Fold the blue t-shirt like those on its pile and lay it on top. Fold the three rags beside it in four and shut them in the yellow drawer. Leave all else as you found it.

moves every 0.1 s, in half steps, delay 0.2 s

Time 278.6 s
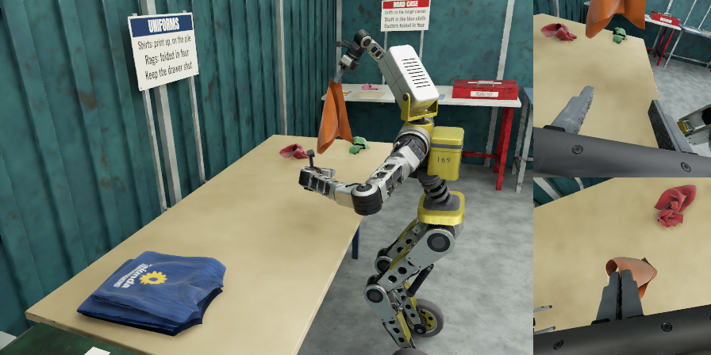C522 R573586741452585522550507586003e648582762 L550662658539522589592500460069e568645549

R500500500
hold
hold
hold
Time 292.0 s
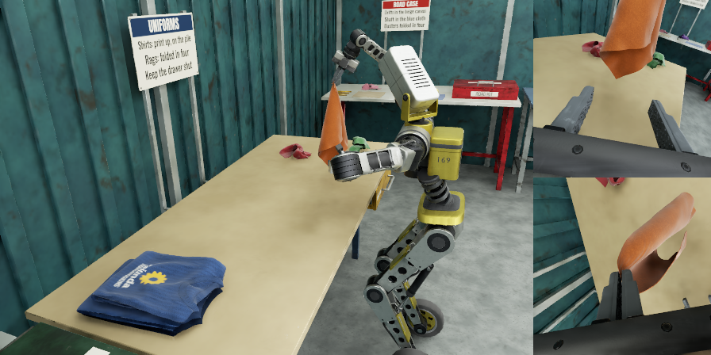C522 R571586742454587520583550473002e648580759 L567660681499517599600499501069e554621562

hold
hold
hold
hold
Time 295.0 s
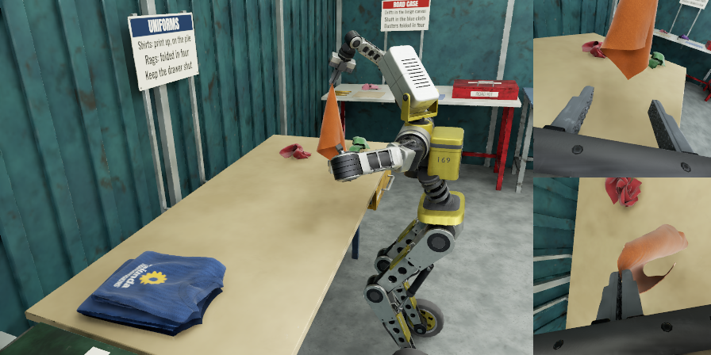C522 R569588746464587534593536507002e643577756 L567660681499517598600499501069e554621562

R495502509515488490500
R495502509515486488500e499490490
R495502507515486488500e505484485
R497500506515486490500
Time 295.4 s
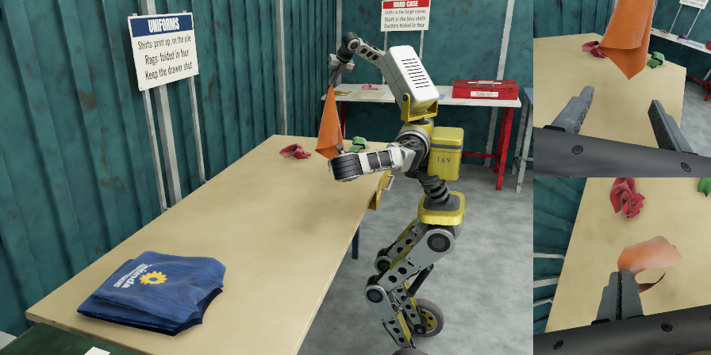C522 R568588747467585541594527520002e642576754 L567660681499517598600499501069e554621562

R497502506515486490500
R495502507515486490500 L500500500
R495502507515486490500
R495502507515490490500
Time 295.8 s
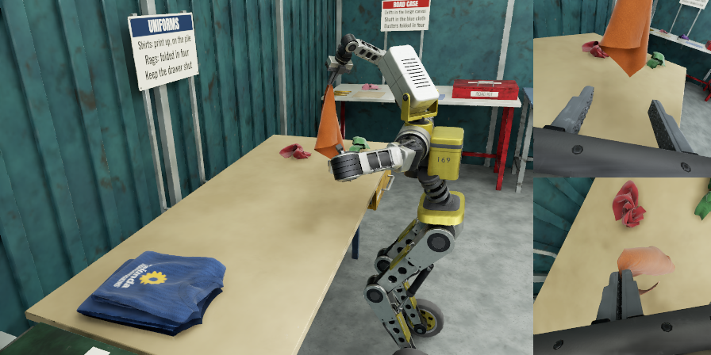C522 R567589749469583547593517533002e642575753 L567660681499517598600499501069e554621562

R495504509509502493500
R495506509502516498500
R497508510500522500500e488492485
R497508510500524500500e492488481
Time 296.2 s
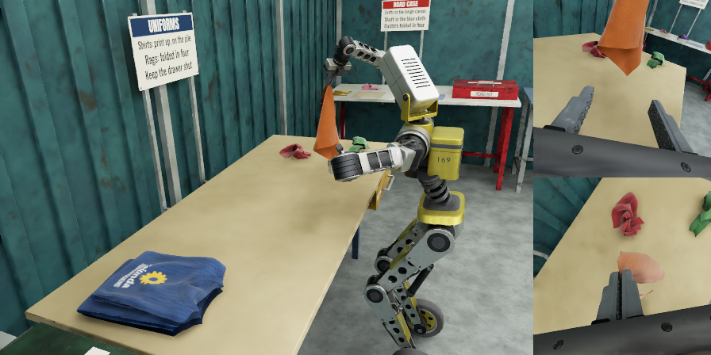C522 R566589750473581552594510533002e640574751 L567660681499517599600499501069e554621562

R497506510500524502500e494486477
R497506508500522502500e490490481
R497504506500512500500e491496489
hold
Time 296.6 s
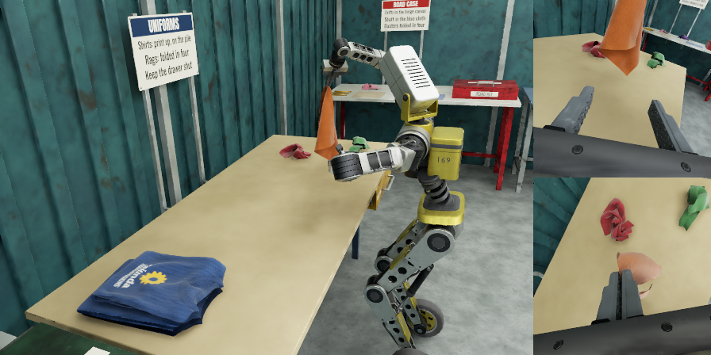C522 R565591753482581556598511516002e638572747 L567660681499517599600499501069e554621562

R500500500500500500500
hold
hold
hold
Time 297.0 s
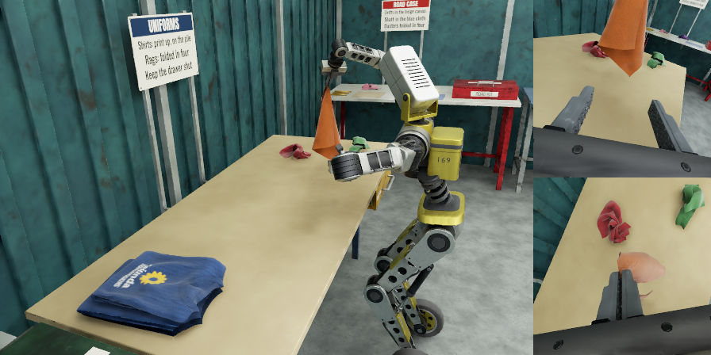C522 R565591753483581557598510514002e637572746 L567660681499517599600499501069e554621562

hold
hold
hold
hold
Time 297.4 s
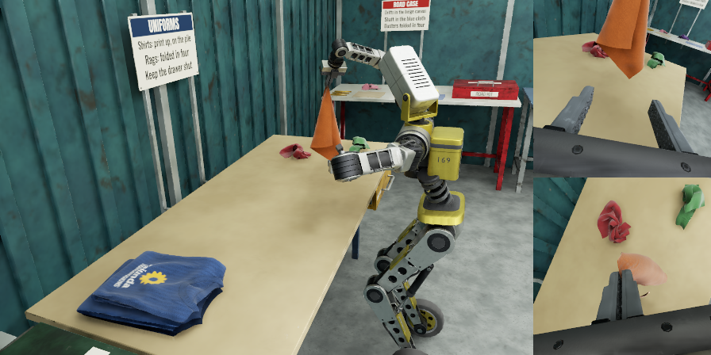C522 R565591753483581557598510514002e637572746 L567660681499517599600499501069e554621562

hold
hold
hold
hold
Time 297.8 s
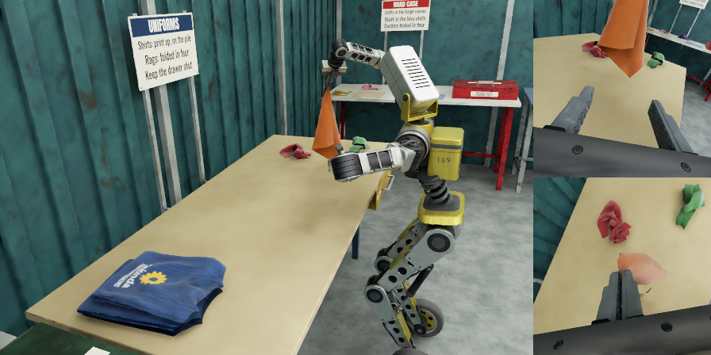C522 R565591753483581557598510514002e637572746 L567660681499517599600499501069e554621562

hold
hold
hold
hold
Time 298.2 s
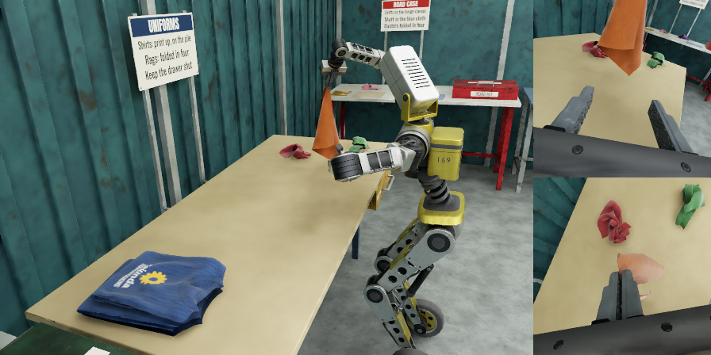C522 R565591753483581557598510514002e637572746 L567660681499517599600499501069e554621562

hold
hold
hold
hold
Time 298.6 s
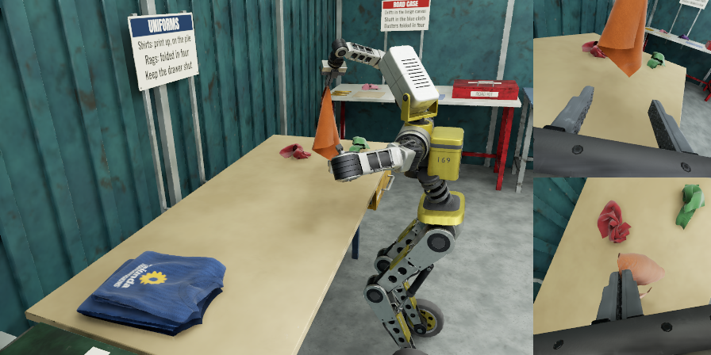C522 R565591753483581557598510514002e637572746 L567660681499517599600499501069e554621562

hold
hold
hold
hold
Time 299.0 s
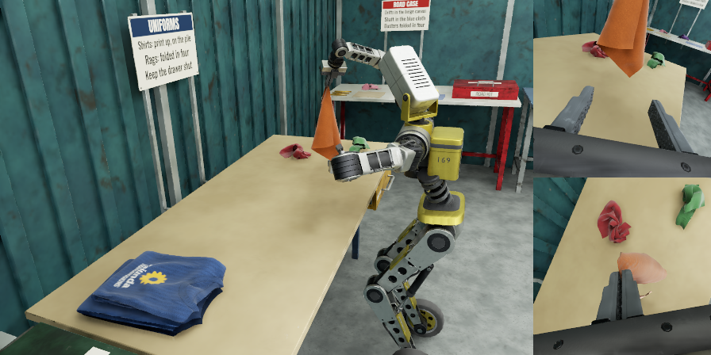C522 R565591753483581557598510514002e637572746 L567660681499517599600499501069e554621562

hold
hold
hold
hold
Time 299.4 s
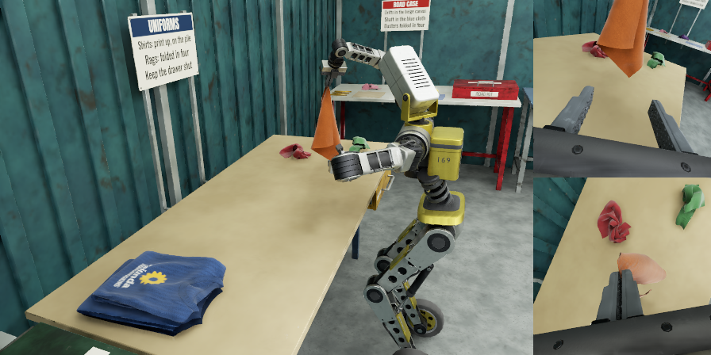C522 R565591753483581557598510514002e637572746 L567660681499517599600499501069e554621562

hold
hold
hold
hold
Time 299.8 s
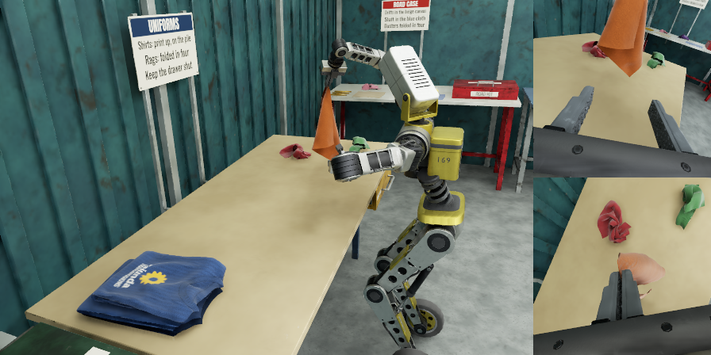C522 R565591753483581557598510514002e637572746 L567660681499517599600499501069e554621562

hold
hold
hold
hold
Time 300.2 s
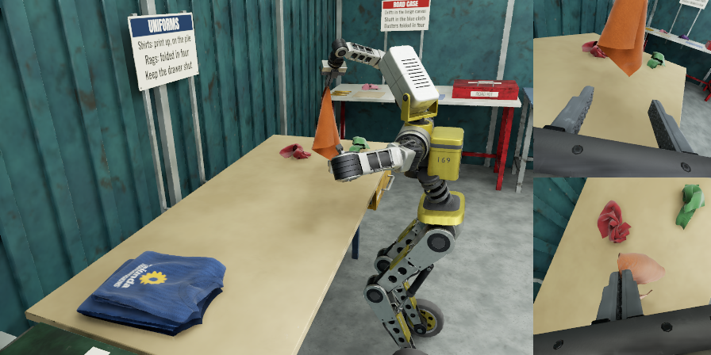C522 R565591753483581557598510514002e637572746 L567660681499517599600499501069e554621562

hold
hold
hold
hold
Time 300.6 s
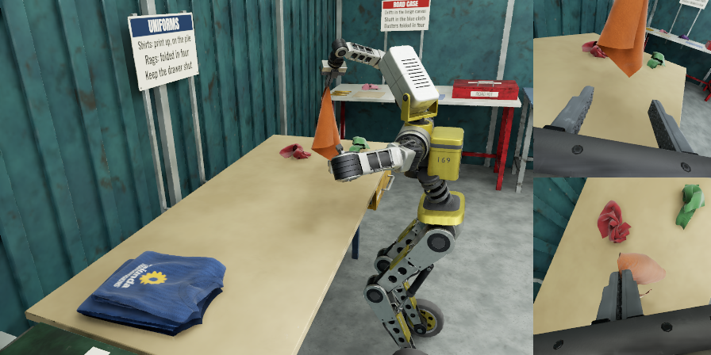C522 R565591753483581557598510514002e637572746 L567660681499517599600499501069e554621562

hold
R495500486496488500500 L482496484487500495497
R491500473492476501500 L465494467477500490494
R491500467492472501500 L458490460473500489500
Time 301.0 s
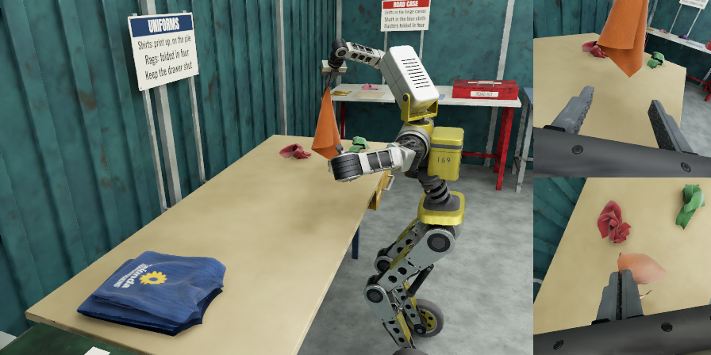C522 R564591752481581555598511518002e638572747 L566660680499521598600498501066e555620560

R489500467492472499500 L460490460473500489497
R489502467490472499500 L460488460473500489500
R489500467490472501500 L458490460473500489497e528474481
R491500467492472501500 L458490460471500489500e520496482
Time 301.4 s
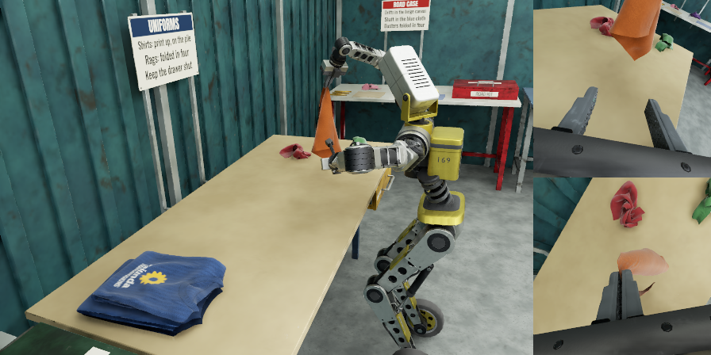C522 R562591745471585544592512537002e638573749 L557658671502540592599490503060e564610553

R490500465492472501500 L458492458471498489496e515506484
R488500465490470501500 L460492458471500489500e507508491
R491500467490470501500 L460490460473500487497e500506498
R491500469490472501500 L460490460473500487500e494506503
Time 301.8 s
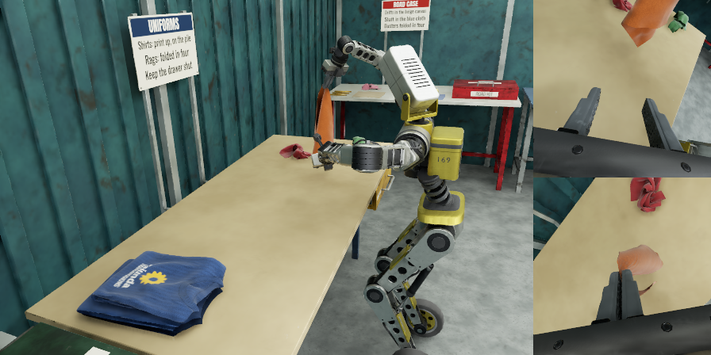C522 R560591737462587531582516555002e638574751 L548655662506558581598483506053e567611550

R490500465492474501500 L464490457473498489500e493502507
R483504455492478499500 L476490456475492490500e500502500
R479508448492484499500 L488490457477484494497e509508489
R478508444492486501500 L491490455478480496500e511514487
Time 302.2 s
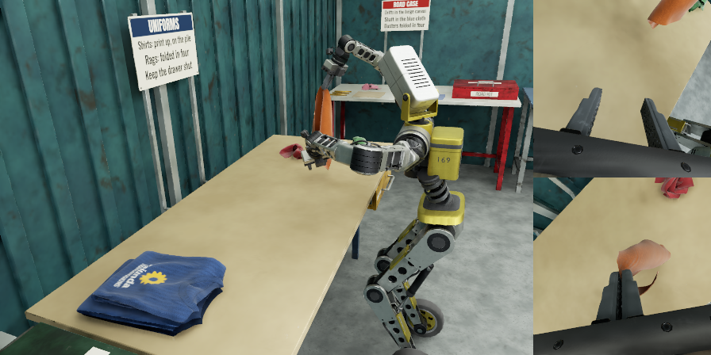C522 R557592729457588518570520568002e637576751 L541653653509572569596475513050e567612550

R478508444494486501500 L495492454479480494500
R478510444494486501500 L496492456479482494500
R478510444494488501500e478498482 L494490456480482496500
R476510444492488501500e478498480 L494488456480480496500
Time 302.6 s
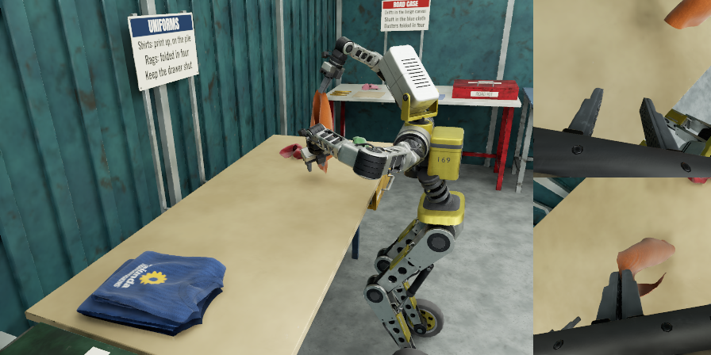C522 R553594717455589509562524574002e631576748 L539651643503582557592475530047e569614547

R476508444492486501500 L495488454479480494496
R478510444492486501500 L495490454477480494500
R479510446494486501500 L493490454477480494500
R479508446494488501500 L496488456480482496500
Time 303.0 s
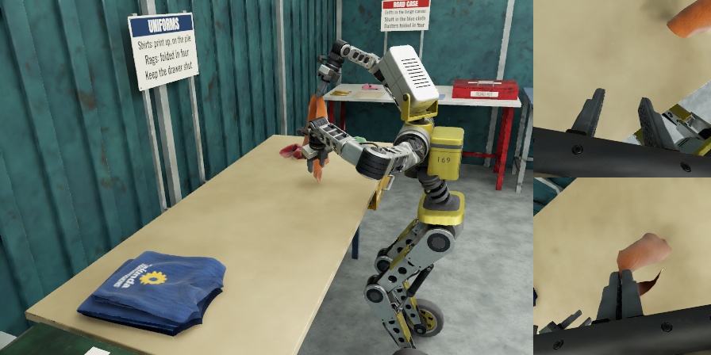C522 R548596705455589499555528579002e626576744 L538649633498590544585478548043e571613546

R478508444492488501500 L495488454480482496497
R478510444492486503500e478502478 L495488454479480494500
R478510444494486503500 L495488454479480494500
R478508444494486501500 L497488454479480494500
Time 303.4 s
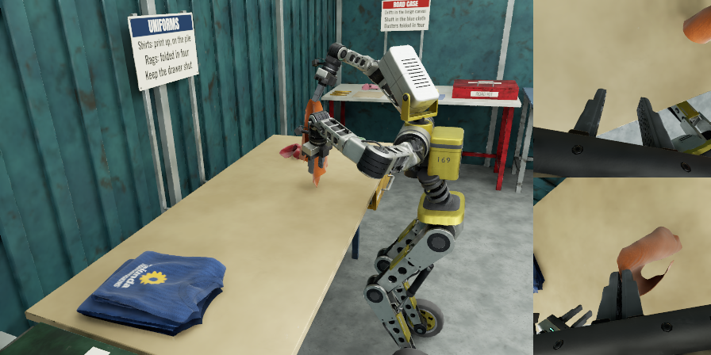C522 R543598693455589491547533582002e620577739 L537646623497596529576484562040e572612546

R478508444492486501500 L495488454479480494500
R479508446492488501500 L495488454477480494500
R479510446492488501500 L497488454478482496496
R478508444492486501500 L497488454480482496500
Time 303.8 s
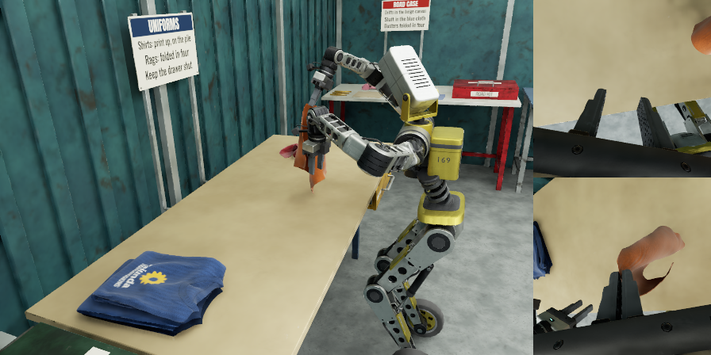C522 R538600681456588482539537584002e614579734 L536643613498599513565491575040e572610546

R481508448494486501500 L498488458481482496500
R489506467e488502479 L497492474488488497500
Re499496492
R500498500
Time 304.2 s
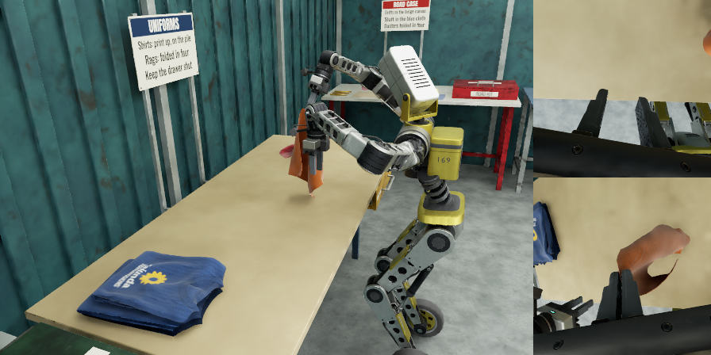C522 R534601671457587475531541586002e609581728 L535641605499600501556500583036e572609547

hold
L500500500
hold
hold
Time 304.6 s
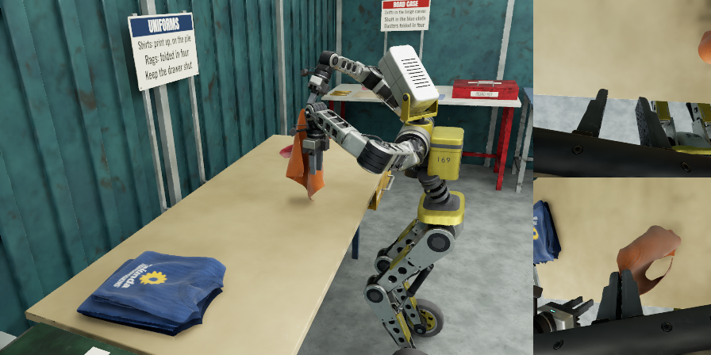C522 R534601671457587474531541586002e609581728 L535641605499600500556500583036e572609547

R505522510498498496500 L505498510500498498500
R508544519497498492500 L508496517
R509554525497498490500 L508496523
R510552521497498490500 L508496521500498500500
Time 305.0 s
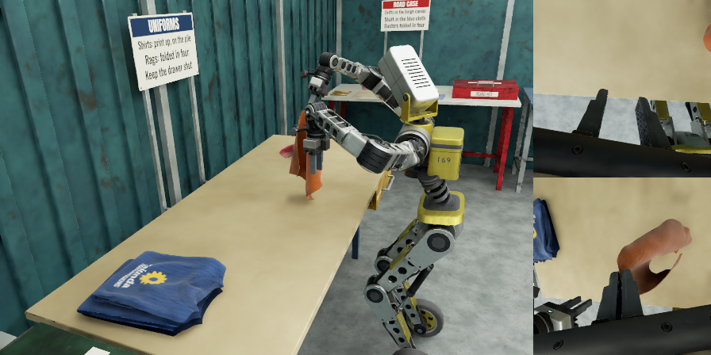C522 R535606673460588473532541586002e609583731 L536640607500600500555500584036e572607548

R510552521497498490500 L510496521
R510552521497498490500e501520528 L510494521500498500500
R510552521497498490500e503518526 L508494521500496500500
R510550523497498490500 L508496521
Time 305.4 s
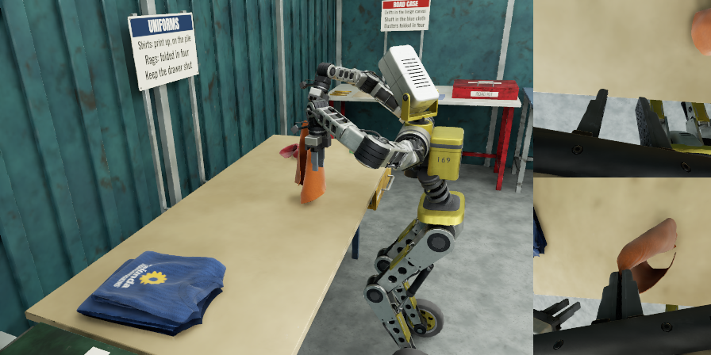C522 R537617677467590471533540585002e608588738 L538639611500600500554500584036e570605550

R513548529497498492500 L510498519
R514546535497498494500 L510498517500498500500
R516546535497498494500 L510500517
R516546535497498494500 L512500517500498500500
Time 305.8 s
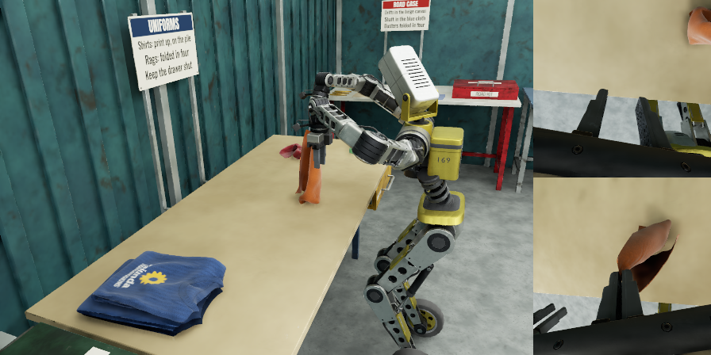C522 R540628683472591468535540585002e610593746 L540639615500600500552500585036e569602552

R516546537497500494500 L512500517
R516546537498500496500e520522536 L512500517500498500500
R516546537498498496500e519522534 L510500517
R516546537498498496500e519524532 L510500517500498500500
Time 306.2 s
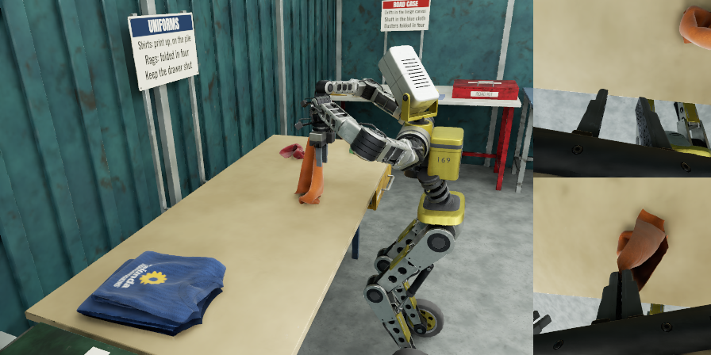C522 R543638691476591466535541584002e613599753 L543639619500600500551500586036e568600554

R516546537495498494500 L510500517500498498500
R516546537495498494500 L512500517500498498500
R516546537497500494500 L512500515500498500500
R516546535498500496500 L512500515
